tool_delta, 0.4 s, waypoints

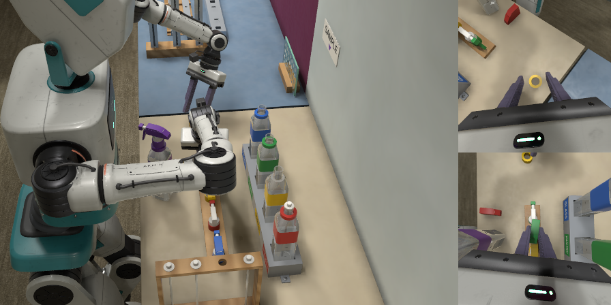R -43 1135 1173, 3 93 37, 100 -2 -3, 20. L -97 1188 1460, -29 88 -38, -80 0 60, 60. Base. Camera 1241, 1 68 73, 100 -2 0

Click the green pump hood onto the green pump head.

R536494519508501484490 L500500500 B500500500
